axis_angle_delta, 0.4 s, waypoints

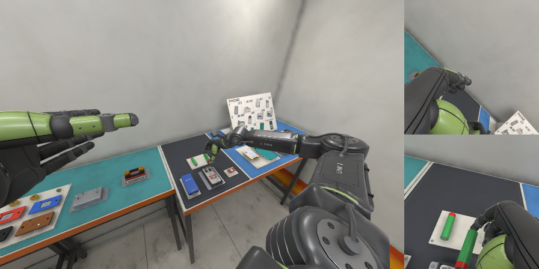R 472 -434 76, 17 40 -90, 92 -40 -1, 40, tips 15 8 124, 15 82 126, 6 44 66, -10 40 59, -21 40 53. L 306 -75 460, 21 -97 -14, -95 -24 22, 96, tips 15 12 123, 21 -106 124, 4 -106 125, -13 -107 122, -28 -104 102. Camera 89 -62 540, 64 -56 -52, -66 -75 0

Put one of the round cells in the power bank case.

right position: -5.5 1.7 -1.0; rotation: -0.08 0.06 1.00 8.4; gripper: 2.5; thumb: 0.1 1.5 -0.1; index: 0.1 -1.4 -0.1; middle: 0.0 0.1 -0.4; ring: -0.1 0.2 -0.2; little: 0.0 0.1 -0.2
left position: 0.0 0.0 0.0; rotation: -0.58 0.10 0.81 0.1
